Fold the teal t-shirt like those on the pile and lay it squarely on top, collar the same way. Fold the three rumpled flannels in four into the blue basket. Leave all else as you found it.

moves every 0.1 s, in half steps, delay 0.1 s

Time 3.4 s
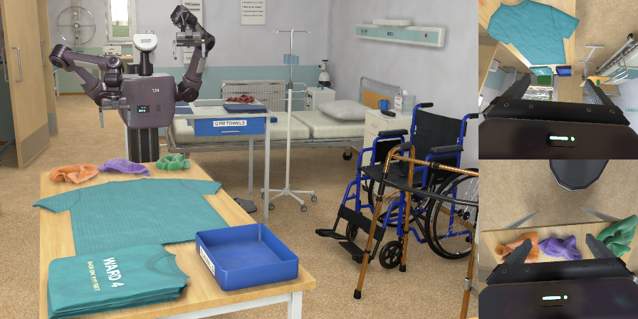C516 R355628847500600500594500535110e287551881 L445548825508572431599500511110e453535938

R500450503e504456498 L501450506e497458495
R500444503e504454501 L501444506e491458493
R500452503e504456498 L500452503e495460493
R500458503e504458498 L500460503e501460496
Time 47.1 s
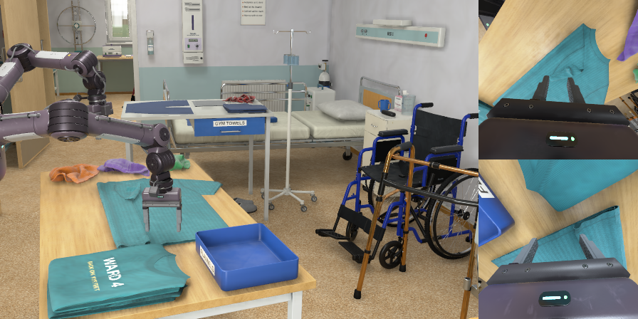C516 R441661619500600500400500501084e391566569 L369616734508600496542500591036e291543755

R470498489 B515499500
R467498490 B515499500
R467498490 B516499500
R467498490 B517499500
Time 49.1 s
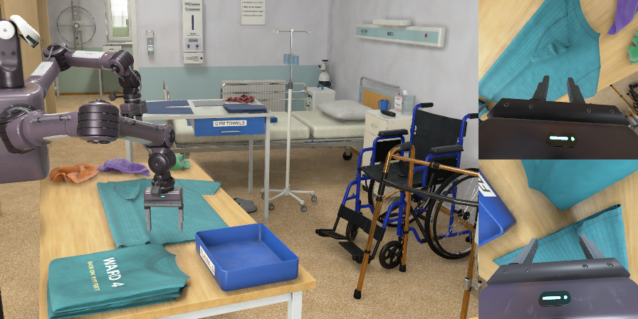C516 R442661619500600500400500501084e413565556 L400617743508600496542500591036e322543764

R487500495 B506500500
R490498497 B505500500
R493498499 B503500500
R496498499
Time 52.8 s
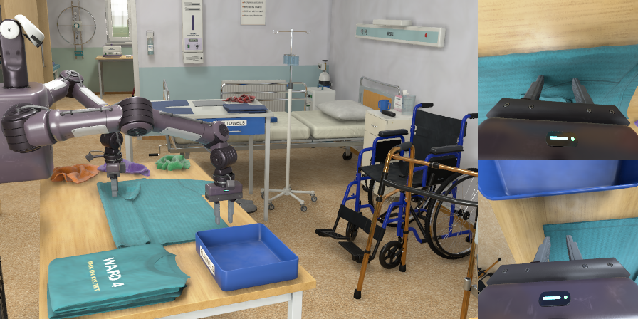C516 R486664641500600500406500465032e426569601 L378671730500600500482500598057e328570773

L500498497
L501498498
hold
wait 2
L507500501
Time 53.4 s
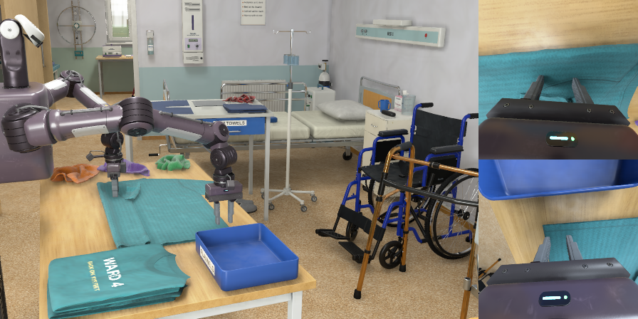C516 R486664641500600500406500465032e426569601 L379671730500600500482500598057e328570773

L518500504
L529498505
L536498506
L539498505
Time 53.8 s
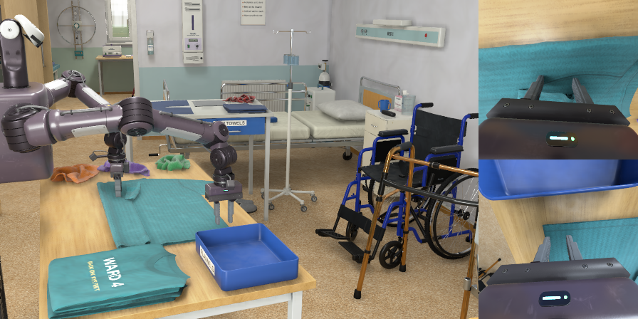C516 R486664641500600500406500465032e426569601 L383671731500600500482500598057e331569772

L539498508
L539498508
L538498507
L538498507e534494486
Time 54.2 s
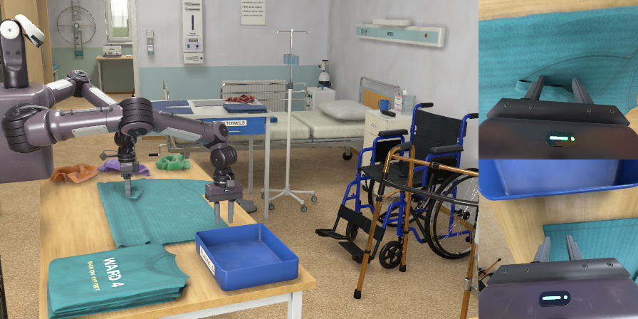C516 R486664641500600500406500465032e426569601 L392671733500600500482500598057e337569771

L538498510e535494484
L539498508e530496488
L539498508
L539498508
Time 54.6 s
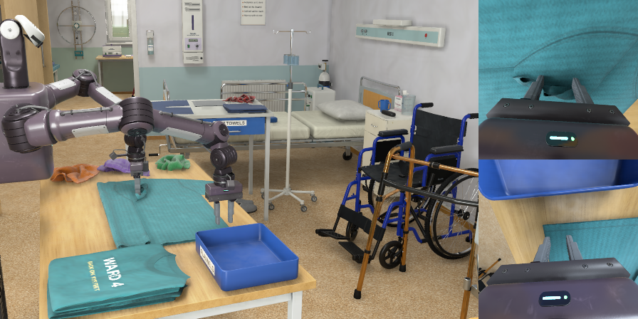C516 R486664641500600500406500465032e426569601 L401671735500600500482500598057e343568768

L538498510
L538498510
L538498510
L538498510
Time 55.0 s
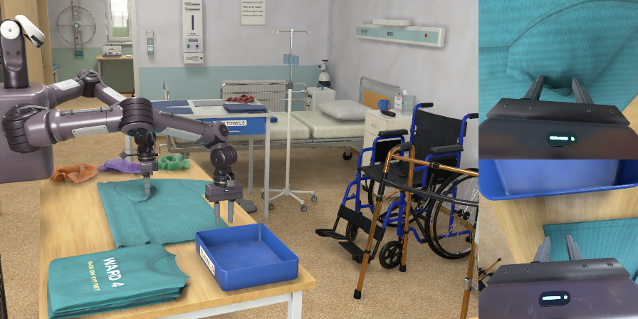C516 R486664641500600500406500465032e426569601 L410671737500600500482500598057e349568765

L538498510
L537496511500498497500e526498483
L537492514501498496500
L536488516502498494500
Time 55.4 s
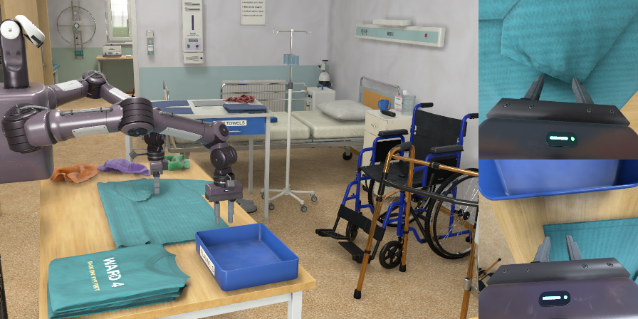C516 R486664641500600500406500465032e426569601 L419671740500600500482500598057e355568762

L533486516502496494500
L525484514501496496500
L515486510501498496500
L506492505
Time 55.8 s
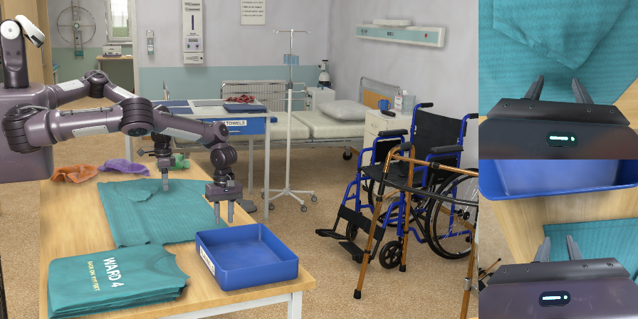C516 R486664641500600500406500465032e426569600 L426668743504600501479500598057e357568760

hold
hold
L498498499
L500496500500498500479
L512492507501498496500
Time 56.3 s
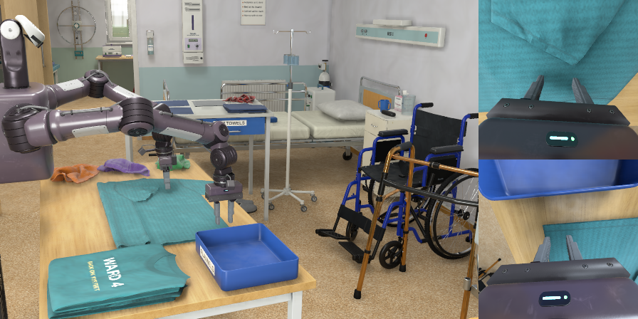C516 R486664641500600500406500465032e426569600 L427668744505600501479500598057e357568760

L529488515503498490500
L546482526504496485500
L560478534505494481500e513498490
L569478539506492477500e513498490
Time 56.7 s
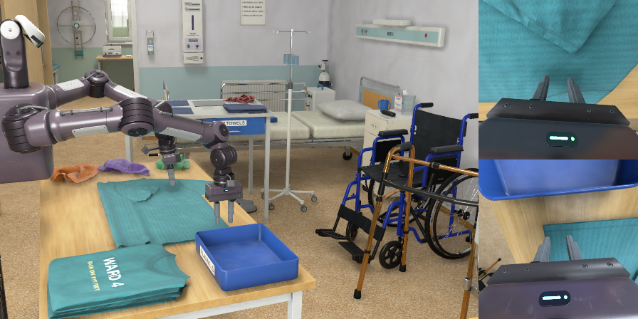C516 R486664641500600500406500465032e426569601 L434665748512599503477500597036e358568760

L570480540507492475500
L569486539508492473500
L569490539508492473500
L569496539509494476500
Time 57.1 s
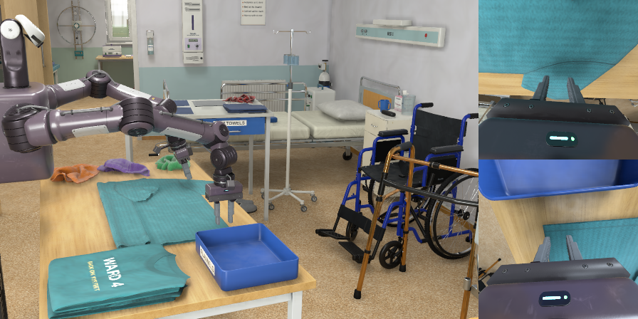C516 R486664641500600500406500465032e426569601 L450661757529595509471500596036e359568759

L568502536509496476500
L568510533509496476500e531530476
L565516533507496478500e531532473
L551518525508498481500e526534477
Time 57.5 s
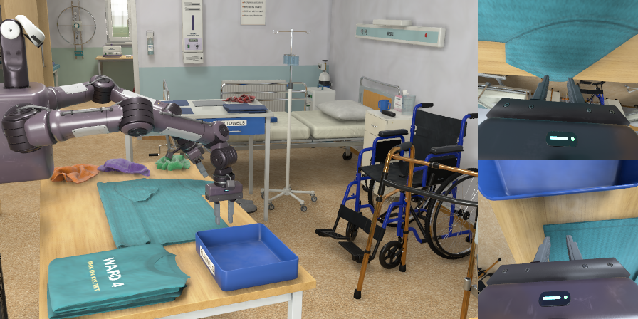C516 R486664641500600500406500465032e426569600 L465662765545588516467500594036e364573756

L533518516507498485500
L513510505
L502500501
hold
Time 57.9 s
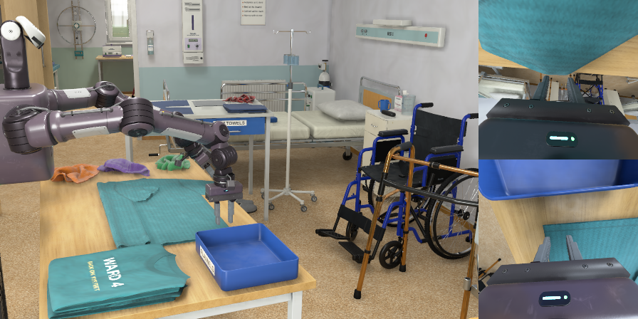C516 R486664641500600500406500465032e426570600 L474666769553582520465499594036e367578753

L497498498498500499500
hold
hold
R497504498 L497500498
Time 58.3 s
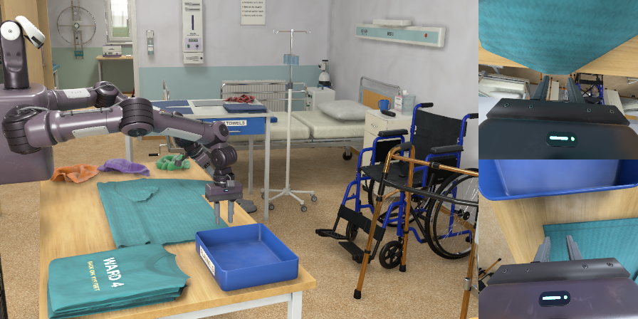C516 R486664641500600500406500465032e426570600 L474666769554582520465500594036e367578753

R498508499 L498502496
R500514497 L499506494
R500520497 L499508494
R500522497 L499510494
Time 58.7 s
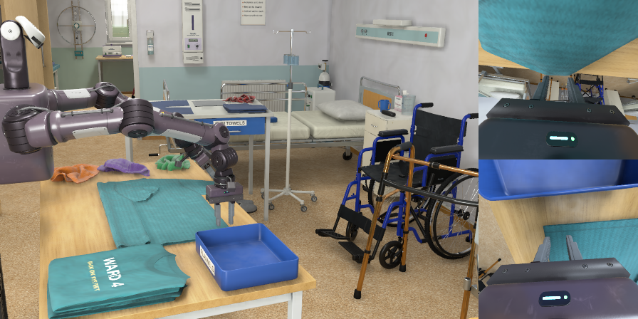C516 R487666641500600500406500465032e426571601 L474667769554582520465500594036e367579753

R502520497e500532523 L498510493
R500520497 L497512495
R495522496 L498512496
R497516498 L497512498
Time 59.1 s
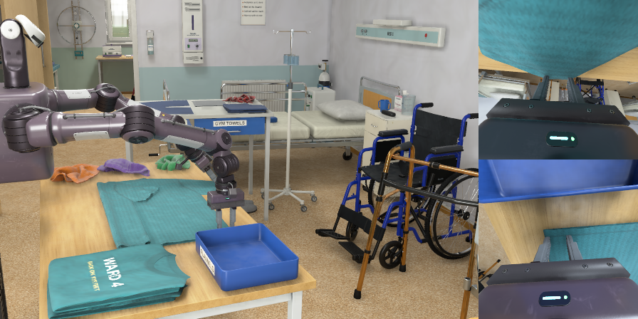C516 R488671641500600500406500465032e427575603 L475670768554582520465500594036e368580752

R497510498 L497508500
hold
hold
hold
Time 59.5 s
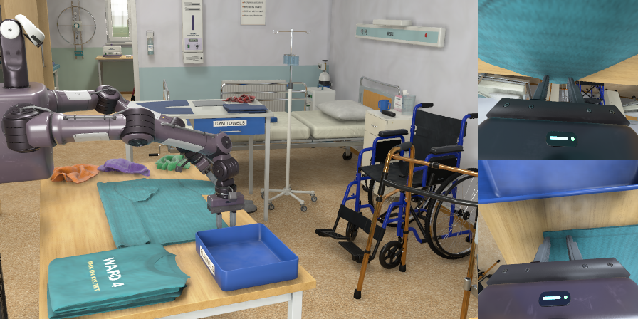C516 R488673641500600500406500465031e427577604 L475672768554582520465500594036e368582751

L497502498
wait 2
R492502497500500500490 L497502498500500500490
R491502495500500500490 L497502498500500500490
R491502495500500500490 L496502499500500500490
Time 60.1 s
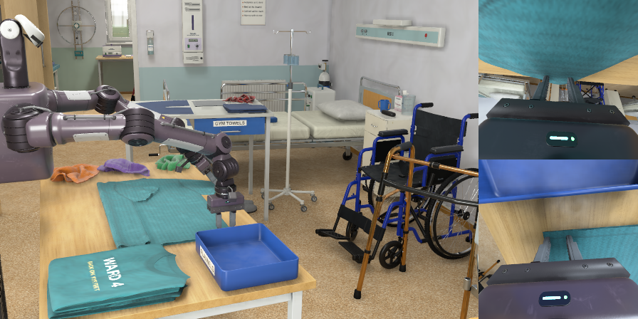C516 R488673640500600500406500465031e427577604 L475672768554582520465500594036e368582751

R491502495500500500490
R491502495500500500490 L497502498502500501490
R491502495500500500490 L497500498500500503490
R489502494500500500490 L497500500499500502490
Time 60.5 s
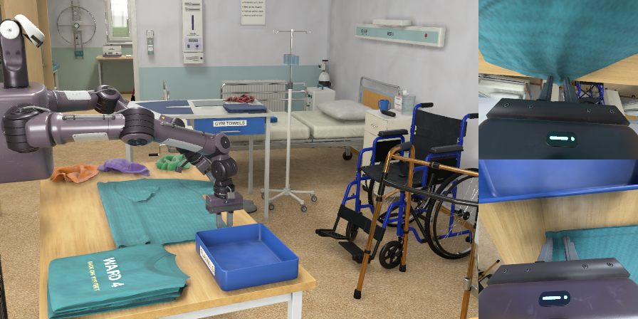C516 R487673640500600500406500465015e427576602 L475672768554582520465500594017e368582751

R490502497500500500494 L497502500500500500492
R490502497500500500494 L497500498500500500494
R491502495
hold
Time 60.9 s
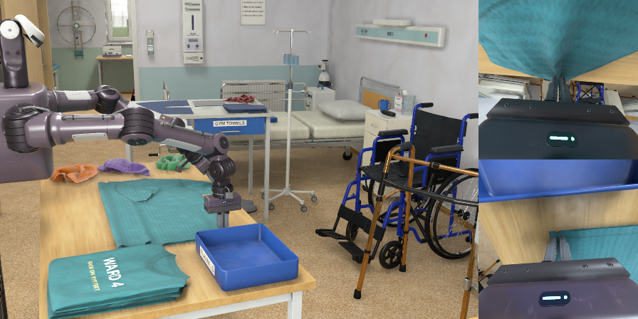C516 R485673640500600500406501465005e427576600 L475672768554582520465500594003e368582751

hold
R495502496500500500490
hold
hold
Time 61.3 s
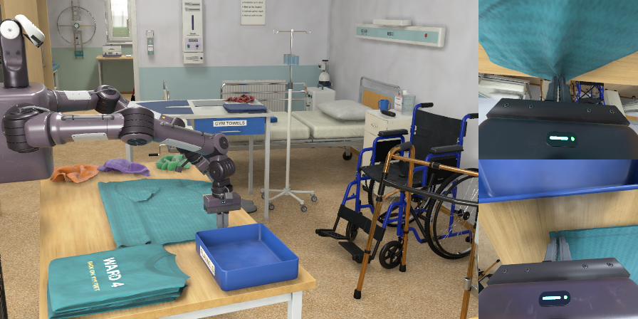C516 R485673640501600500406501465004e427576599 L475672768554582520465500594003e368582751

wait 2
R492498497 L494488498
R491492495 L488474496
R491486495 L482454494
R489480494 L475444490
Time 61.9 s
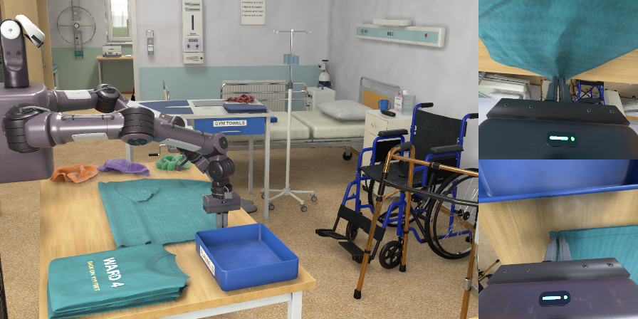C516 R485673639500600500406500465004e427575598 L474670768554582520465500594003e367580752

R487478495 L470440489e478464518
R487478495 L467442490e476464517
R487478495 L466446488e478468516
R487480495 L464450487
